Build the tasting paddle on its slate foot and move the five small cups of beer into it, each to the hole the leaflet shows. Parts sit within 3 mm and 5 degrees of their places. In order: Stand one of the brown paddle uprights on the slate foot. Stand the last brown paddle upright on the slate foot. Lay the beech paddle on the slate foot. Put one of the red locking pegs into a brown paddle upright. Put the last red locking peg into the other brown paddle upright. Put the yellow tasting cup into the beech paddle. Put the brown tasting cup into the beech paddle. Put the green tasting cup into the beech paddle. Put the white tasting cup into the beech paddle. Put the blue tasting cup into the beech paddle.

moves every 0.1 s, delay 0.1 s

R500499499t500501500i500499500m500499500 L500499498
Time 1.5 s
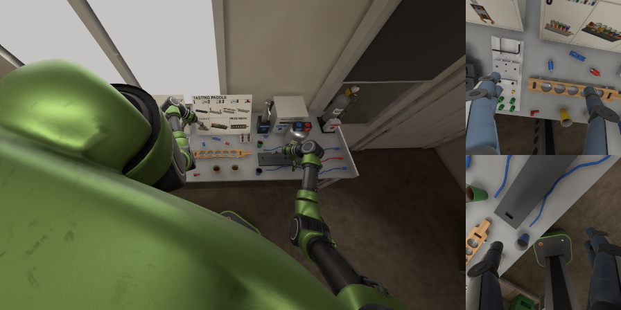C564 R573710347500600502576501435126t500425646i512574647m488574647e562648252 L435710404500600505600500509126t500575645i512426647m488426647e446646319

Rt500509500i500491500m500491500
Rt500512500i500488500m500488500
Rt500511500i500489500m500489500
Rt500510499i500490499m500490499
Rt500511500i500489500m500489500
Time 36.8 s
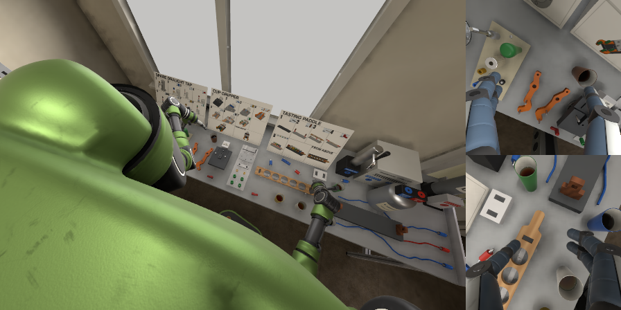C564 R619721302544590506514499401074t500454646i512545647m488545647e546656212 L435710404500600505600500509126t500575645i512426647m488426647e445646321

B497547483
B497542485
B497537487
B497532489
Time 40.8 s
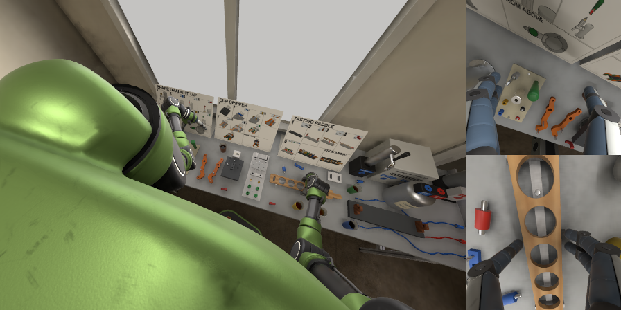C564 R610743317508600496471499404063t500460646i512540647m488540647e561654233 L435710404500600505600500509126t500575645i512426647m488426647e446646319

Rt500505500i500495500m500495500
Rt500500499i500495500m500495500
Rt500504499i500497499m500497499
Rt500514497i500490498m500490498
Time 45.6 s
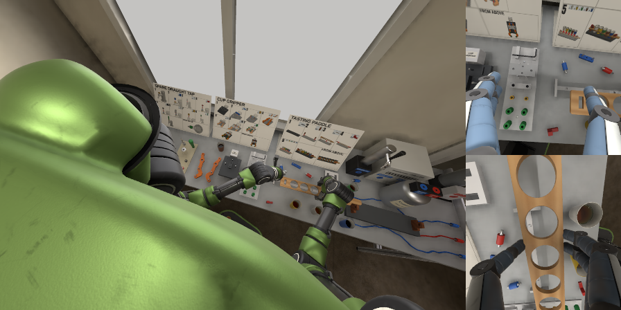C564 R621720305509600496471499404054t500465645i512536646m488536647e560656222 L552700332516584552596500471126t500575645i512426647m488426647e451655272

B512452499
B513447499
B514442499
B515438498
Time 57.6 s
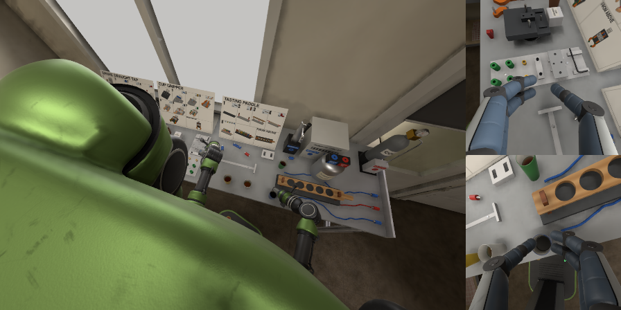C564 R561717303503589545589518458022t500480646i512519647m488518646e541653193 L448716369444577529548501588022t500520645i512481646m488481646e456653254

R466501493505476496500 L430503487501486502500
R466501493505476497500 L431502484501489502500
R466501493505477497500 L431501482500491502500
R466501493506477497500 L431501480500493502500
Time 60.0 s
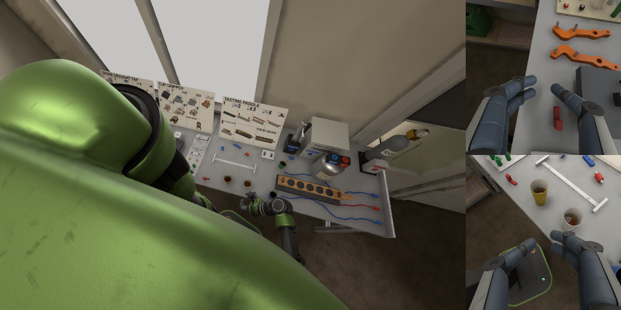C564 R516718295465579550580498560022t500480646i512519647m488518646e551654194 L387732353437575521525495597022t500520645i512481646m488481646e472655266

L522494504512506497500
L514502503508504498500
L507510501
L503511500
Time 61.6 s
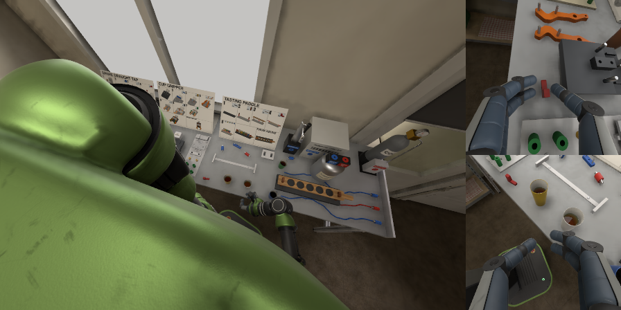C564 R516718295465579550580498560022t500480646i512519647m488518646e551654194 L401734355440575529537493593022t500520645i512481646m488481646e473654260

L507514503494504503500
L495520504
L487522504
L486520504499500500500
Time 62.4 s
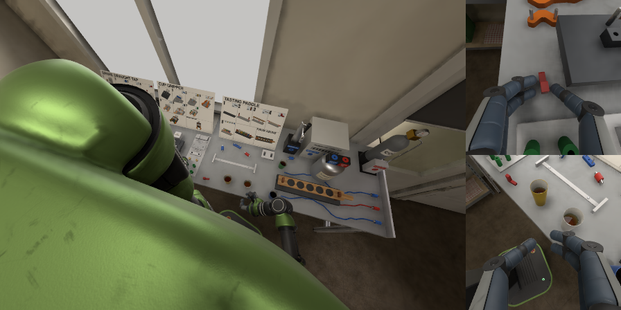C564 R516718295465579550580498560022t500480646i512519647m488518646e551654194 L401743357439574526541502591022t500520645i512481646m488482646e469655266

Lt500495500i500505500m500503501
Lt500495500m500504501
Lt500495500i500505500m500505500
Lt500495500i500505500m500505500
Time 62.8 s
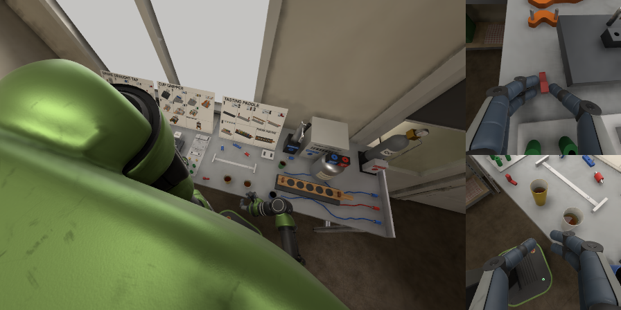C564 R516718295465579550580498560022t500480646i512519647m488518646e551654194 L400743357438574526541502591014t500516645i512485647m488483647e469655267

Lt500495500i500505500m500506500
Lt500499500i500502500
Lt500498499m500501499
Lt500495498i500504498m500504498
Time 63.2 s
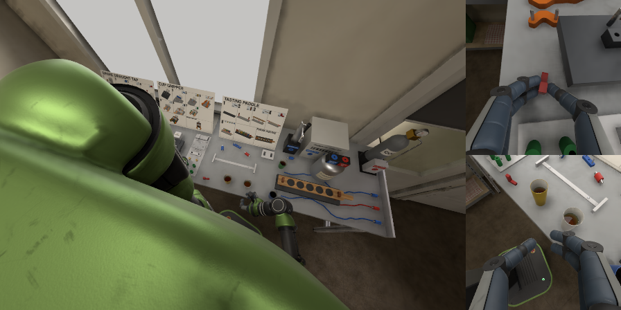C564 R516718295465579550580498560022t500480646i512519647m488518646e551654194 L400743357438574526541502591010t500513646i512488647m488485647e469655267

Lt500491496i500506497m500506497
Lt500491496i500508497m500508498
hold
Lm500507498
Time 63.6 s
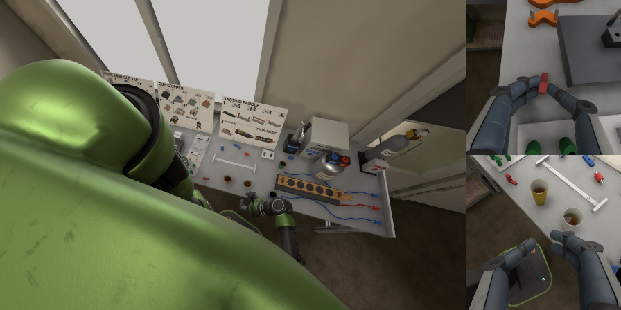C564 R516718295465579550580498560022t500480646i512519647m488518646e551654194 L400743357438574526541502591008t500511645i512488647m488485646e469655267

hold
hold
L501492498
L502481497
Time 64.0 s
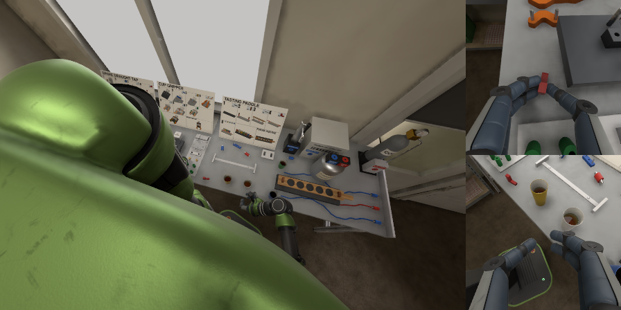C564 R516718295465579550580498560022t500480646i512519647m488518646e551654194 L400743357438574526541502591008t500511645i512488647m488485646e469655267

L504465497501502500500t500494498i500507497m500506498
L510453499500505500500t500495499i500506498m500505499
L519449508500511500500
L527451517500517500500t500494498
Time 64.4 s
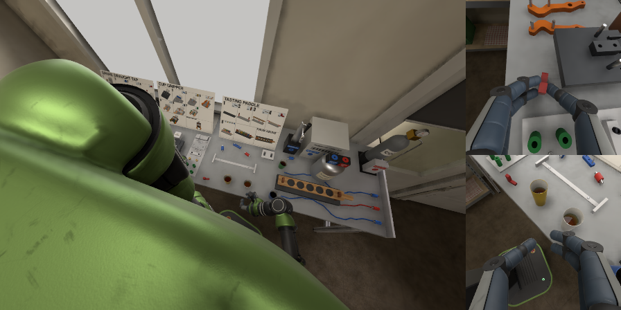C564 R516718295465579550580498560022t500480646i512519647m488518646e551654194 L403732357440575528544502590008t500512645i512488647m488486646e473653260

L532457523500521500500t500493497i500507498m500505498
L534462524500523500500t500492496i500507497m500506497
L534467522500525499500i500508497
L532472518500525499500m500506498
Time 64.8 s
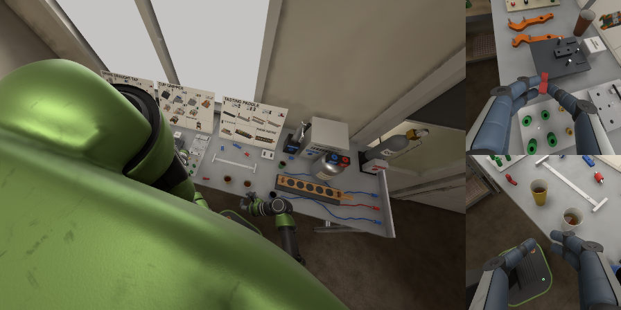C564 R516718295465579550580498560022t500480646i512519647m488518646e551654194 L413718364448575541564502577007t500512645i512488647m488486646e474653256

L531476514500525499500
L530479511500525499500
L529483508500525499500
L527485506499525499500
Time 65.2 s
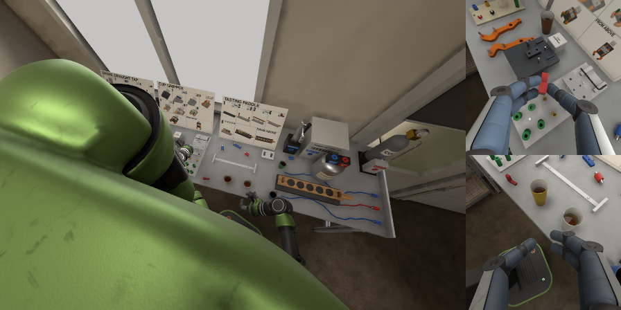C564 R516718295465579550580498560022t500480646i512519647m488518646e551654194 L423710369462575553583502556007t500512645i512488647m488486646e473653256

L526489503499525499500
L525491501499525499500
L525494498499525499500t500494498i500507497m500505498
L525495497499525498500t500493497m500506498
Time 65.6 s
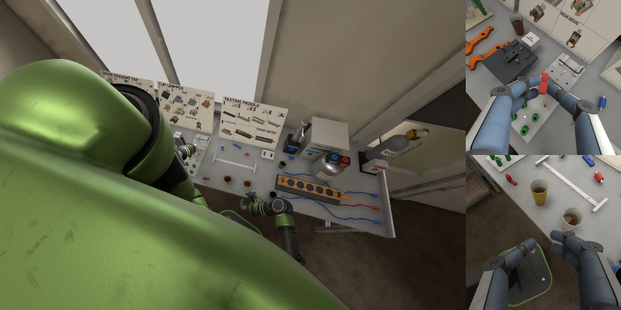C564 R516718295465579550580498560022t500480646i512519647m488518646e551654194 L433707370478576561595502531007t500512645i512488647m488486646e473653258

L526496495498525498500t500492497i500508497
L528497494498525499500
L530497493498525499500
L532498492499525499500t500493498i500506498m500505499
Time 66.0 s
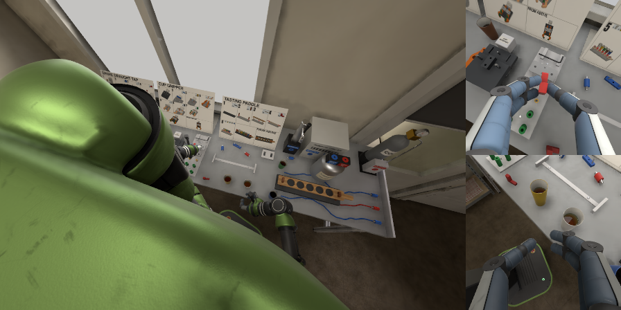C564 R516718295465579550580498560022t500480646i512519647m488518646e551654194 L442706369497577563600501503007t500512645i512489647m488486646e471654261

L535498490499525499500t500494498
L538499489499525499500m500505498
L541499487499525499500t500495498m500504498
L544500486499525498500t500494498
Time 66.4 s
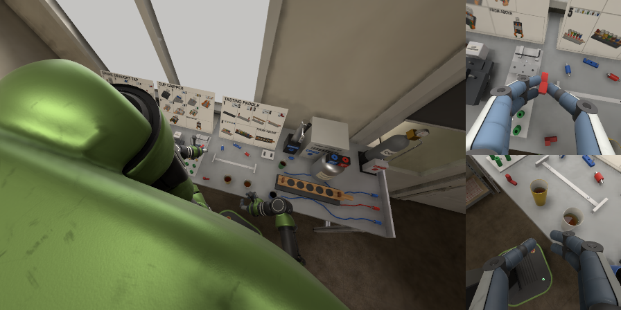C564 R516718295465579550580498560022t500480646i512519647m488518646e551654194 L454705366515578561597501475008t500512645i512488647m488486647e470654261

L548500484499525498500
L552501483500525498500m500505499
L556502481500525498500t500493497i500507497
L560502479500525498500t500492497i500508497m500506498
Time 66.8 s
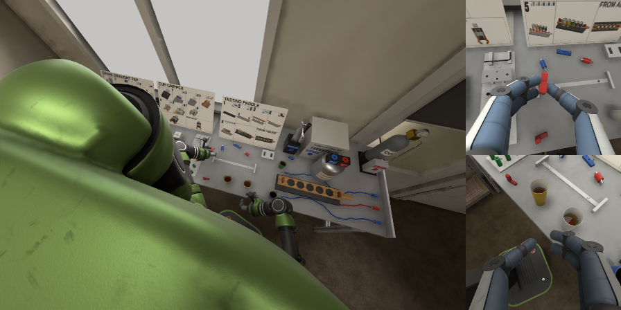C564 R516718295465579550580498560022t500480646i512519647m488518646e551654194 L471705361533578553586499449008t500512645i512488647m488486646e467654260

L562502478500525498500
L564502477500525498500
L565503476501525498500
L566503477501525498500
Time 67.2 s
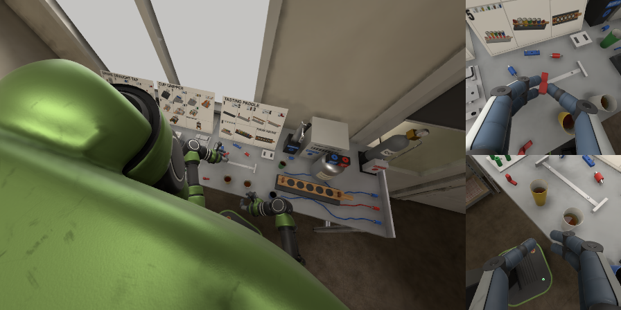C564 R516718295465579550580498560022t500480646i512519647m488518646e551654194 L491706354547577542568498427007t500512645i512489647m488486646e462654258

L566503477501525498500
L566502477500525498500
L566502477500525498500
L566502477500525498500
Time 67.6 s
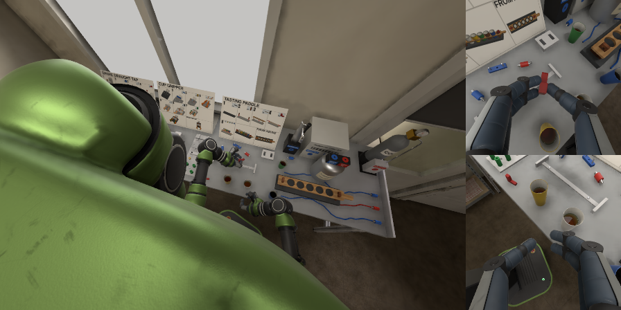C564 R516718295465579550580498560022t500480646i512519647m488518646e551654194 L511708347557577530548498413007t500512645i512489647m488486646e457655261

L567503477500525498500
L567503477500525498500
L567502477500525498500
L566503477500525498500
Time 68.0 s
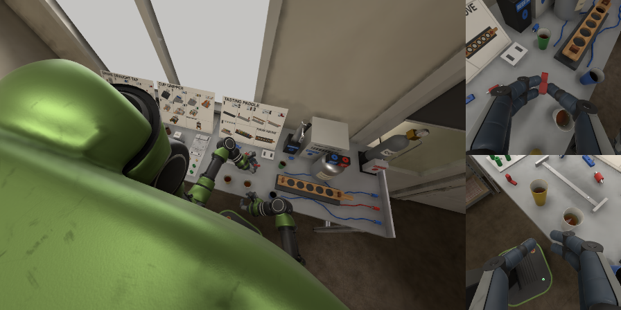C564 R516718295465579550580498560022t500480646i512519647m488518646e551654194 L535709338565576510519498402007t500512645i512489647m488486646e458656275

L563510479500524498500
L558518481500521498500
L545530485500516498500
L531537489500511499500
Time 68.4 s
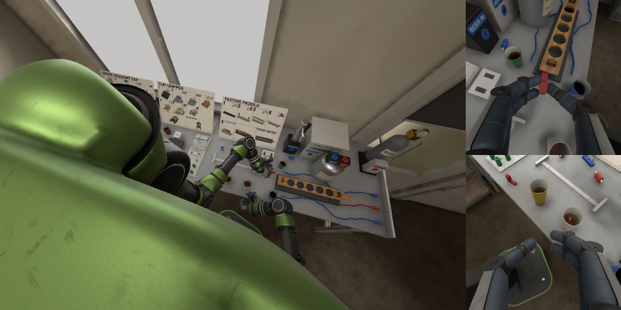C564 R516718295465579550580498560022t500480646i512519647m488518646e551654194 L556713331566574493493498400007t500512645i512489647m488486646e468656288

L516536494
L507529497
L501518499
L500509499t500493497i500507497m500505498
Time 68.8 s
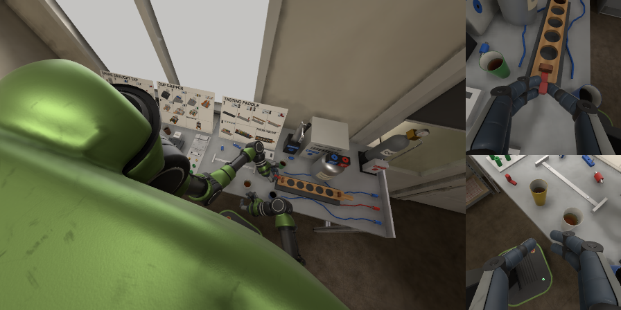C564 R516718295465579550580498560022t500480646i512519647m488518646e551654193 L561723329566574488485497401007t500512645i512489647m488486646e472655292

Lt500495498i500506498m500504499
hold
hold
hold
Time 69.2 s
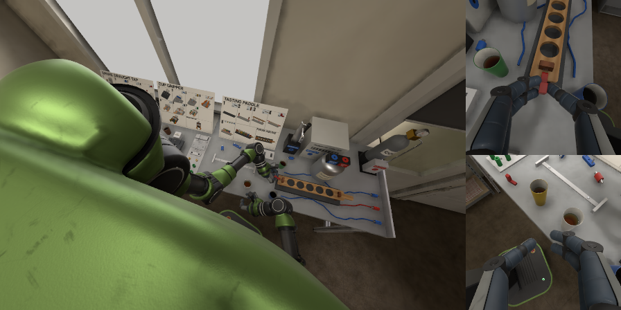C564 R516718295465579550580498560022t500480646i512519647m488518646e551654194 L562726329566574488485498401008t500512645i512488647m488486647e473654293

L501504499502501500500
L503508498504501500500
L506508497505501500500
L508506497
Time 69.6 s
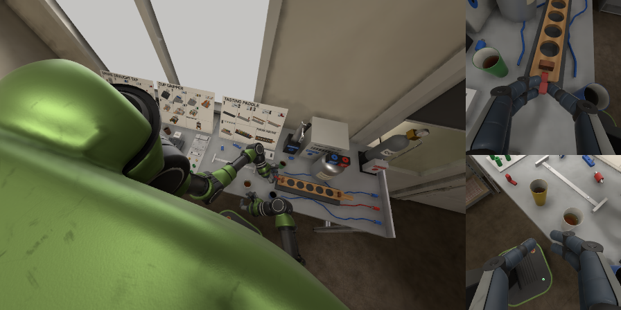C564 R516718295465579550580498560022t500480646i512519647m488518646e551654193 L562728329566574490485500401008t500512645i512488647m488486647e473654293

L506503497
hold
hold
hold
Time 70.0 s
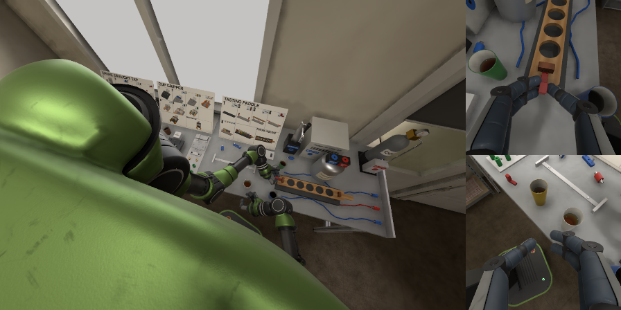C564 R516718295465579550580498560022t500480646i512519647m488518646e551654194 L564729328566575491484502401008t500512645i512488647m488486647e474654293

hold
L501500500499501501500
L501499501498502503500
hold
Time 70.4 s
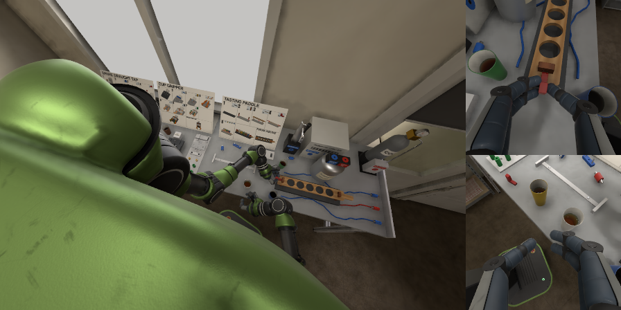C564 R516718295465579550580498560022t500480646i512519647m488518646e551654194 L564729328566575491484502401008t500512645i512488647m488486647e475654294

L501499500
L502500499499500501500
L504500498
L505500497
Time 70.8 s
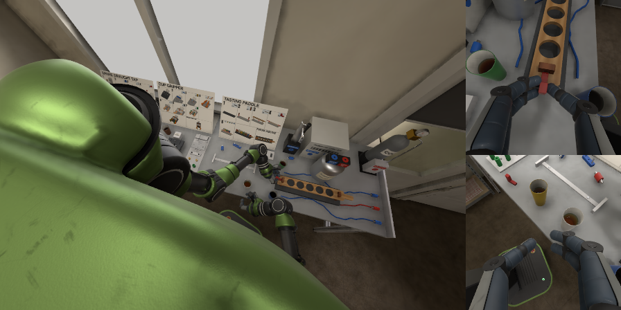C564 R516718295465579550580498560022t500480646i512519647m488518646e551654193 L565729328564576489483500401008t500512645i512488647m488486647e476653295

L506499497
L506500497
L506500498
L505500498
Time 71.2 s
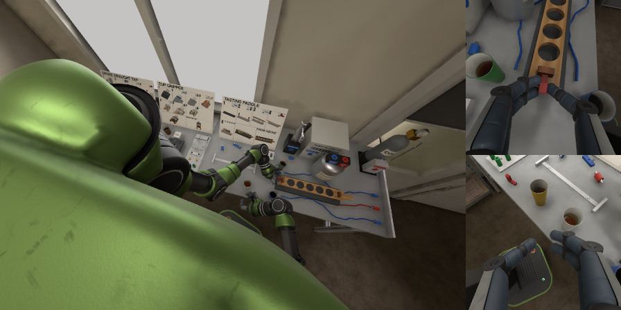C564 R516718295465579550580498560022t500480646i512519647m488518646e551654194 L567729328564576488483499401008t500512645i512488647m488486647e478653296

L505499498
L506499497
L506499497
L506500498
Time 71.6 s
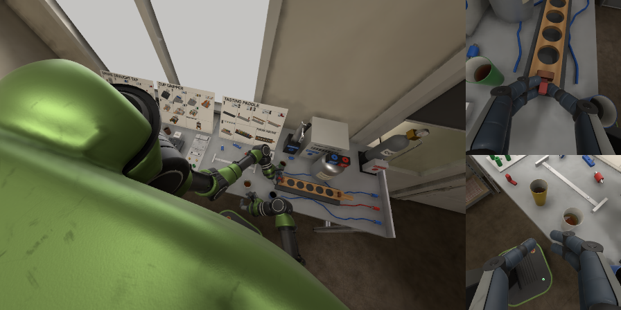C564 R516718295465579550580498560022t500480646i512519647m488518646e551654194 L569729327564576488483499401008t500512645i512488647m488486647e479653296

L506500498
L499499499t500494498i500507497m500505498
L499500499t500493498
hold
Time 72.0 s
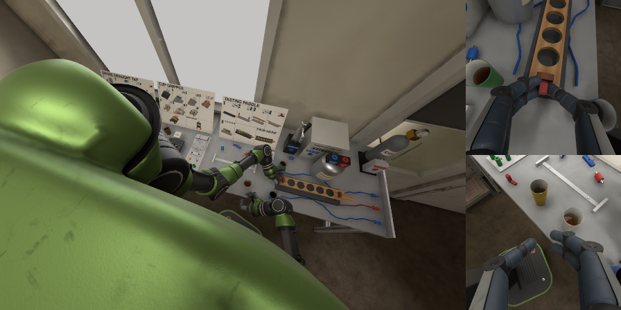C564 R516718295465579550580498560022t500480646i512519647m488518646e551654194 L570729327564576489483499401008t500513645i512489647m488486646e479653296

hold
hold
hold
Lm500504499
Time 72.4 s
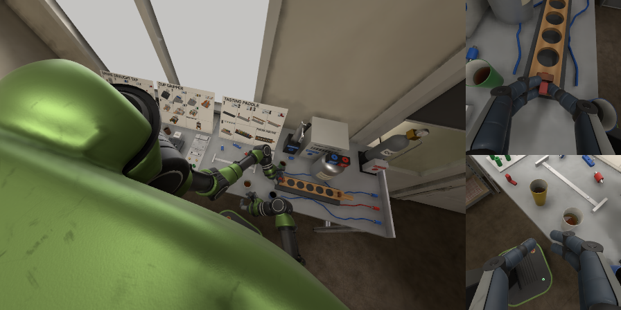C564 R516718295465579550580498560022t500480646i512519647m488518646e551654194 L570729327564576489483499401008t500512646i512489646m488486646e479653296

Lt500497499i500503499m500502500
Lt500501500i500499500m500499500
Lt500502500i500498500m500498500
Lt500503500i500497500m500497500
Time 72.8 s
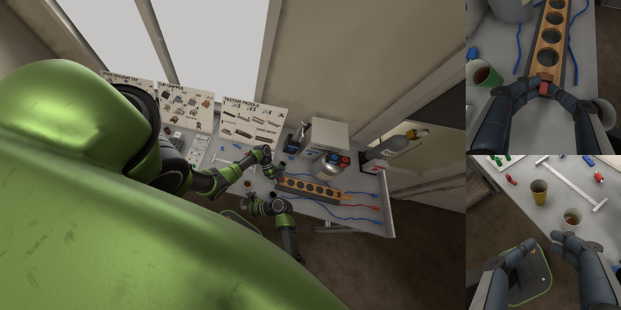C564 R516718295465579550580498560022t500480646i512519647m488518646e551654194 L570729327564576489483499401009t500514646i512488646m488486646e479653296

Lt500504500i500495500m500495500
Lt500507499i500492500m500492500
Li500491501m500491501
Lt500503500m500491501
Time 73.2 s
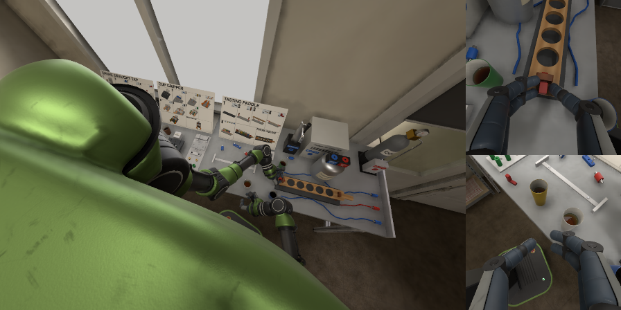C564 R516718295465579550580498560022t500480646i512519647m488518646e551654194 L569729327564576489483499401019t500519645i512483646m488482646e479653296

Li500498500m500492501
L499500500
L495501501500502499500i500501500m500495501
L490501502500504499500
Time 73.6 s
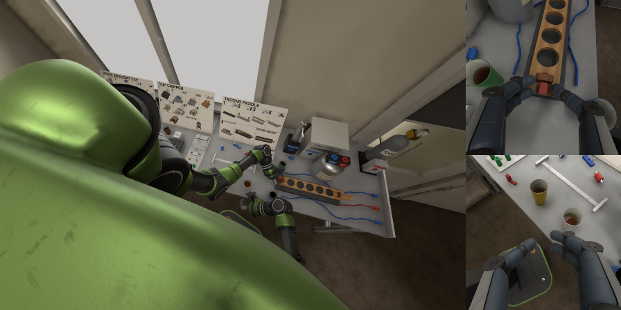C564 R516718295465579550580498560022t500480646i512519647m488518646e551654194 L569729327564576489483499401026t500521646i512479646m488476646e479653297

L485502505500506498500m500499501
L482502507500508498500m500505500
L486502512500507498500m500507500
L493501516
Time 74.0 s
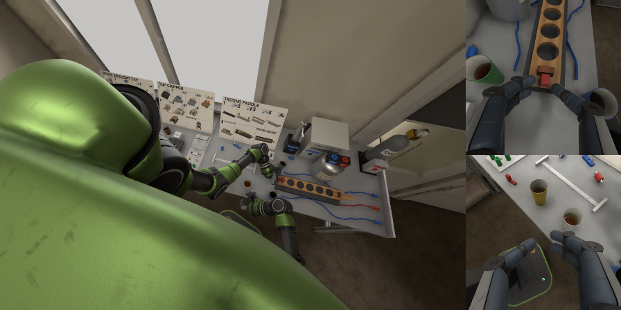C564 R516718295465579550580498560022t500480646i512519647m488518646e551654193 L565729329564575484476500403026t500521646i512480647m488475647e479652299

L501500514
L507499509500501500500
L509499503
L509499499
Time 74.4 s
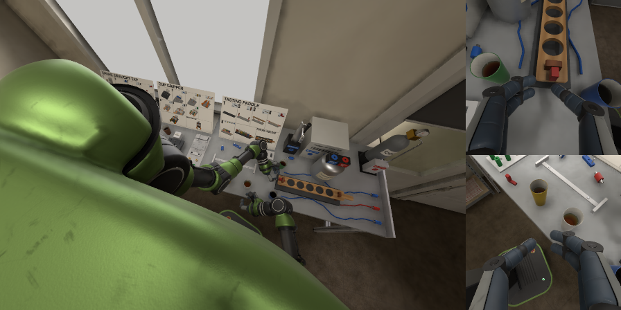C564 R516718295465579550580498560022t500480646i512519647m488518646e551654193 L565730333564574482473500404024t500521646i512480647m488480647e482650303

L507499498
hold
hold
hold
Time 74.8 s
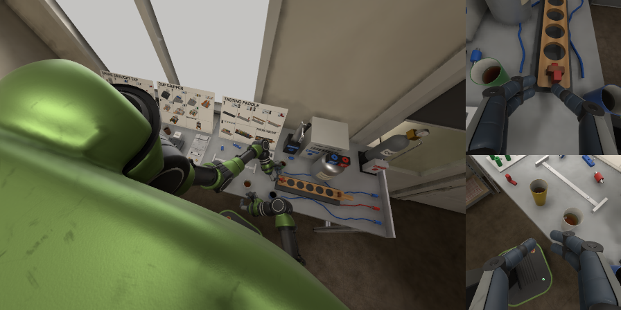C564 R516718295465579550580498560022t500480646i512519647m488518646e551654193 L567730333564574482473500404024t500521646i512480647m488480647e483650303

L498494500
L496487500
L495474501
L493462502500498500500t500504500i500497500m500496500
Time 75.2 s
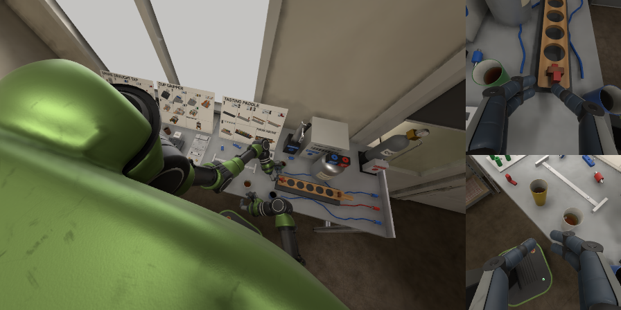C564 R516718295465579550580498560022t500480646i512519647m488518646e551654193 L567727333564574482473500404024t500521646i512480647m488480647e481651302

L486456508500495500500t500512500i500488500m500488500
L477457515499491501500t500520500i500481500m500481500
L465468526499485502500i500483500
L456481533498481503500
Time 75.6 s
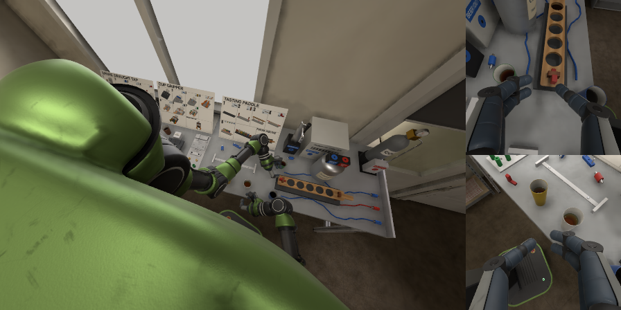C564 R516718295465579550580498560022t500480646i512519647m488518646e551654193 L563716335565575485478500403043t500531646i512471647m488471647e476653298

L449492538498478504500
L446498540498477504500
L446501541498476503500m500499500
L446502541498476503500
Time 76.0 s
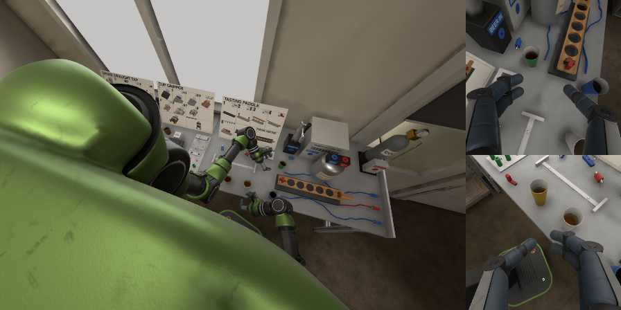C564 R516718295465579550580498560022t500480646i512519647m488518646e551654193 L546711349563577500504497400063t500541646i512460647m488461647e467655292

L446502540498476504500
L446502540498477504500
L446502541498477504500
L446503541498476504500
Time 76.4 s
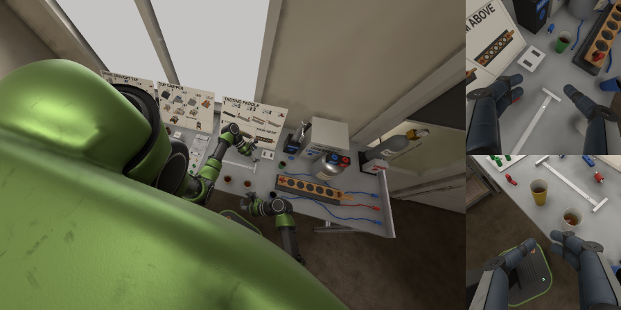C564 R516718295465579550580498560022t500480646i512519647m488518646e551654194 L528712363559580514530495405064t500541646i512460647m488461647e464655291

L446503541498476504500
L447502541498476505500
L447502541498476505500
L447502541499476505500
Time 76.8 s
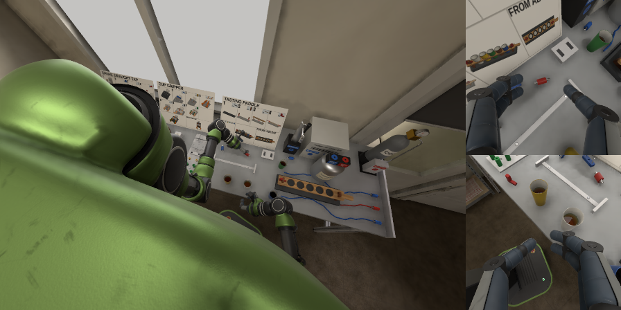C564 R516718295465579550580498560022t500480646i512519647m488518646e551654193 L511713377550583526554494416064t500541646i512460647m488461647e462655293

L447502541499476504500
L447502541498476504500
L447501541498477504500
L447501541498477504500
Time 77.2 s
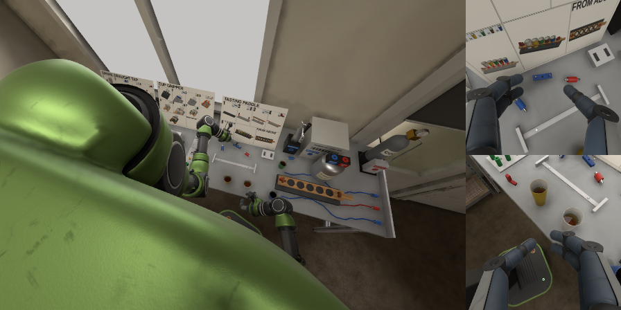C564 R516718295465579550580498560022t500480646i512519647m488518646e551654193 L493714392537585536575495434064t500541646i512460647m488461647e459654299

L447501541499476504500
L447502540498476504500
L450501538498478504500
L455501535499480504500
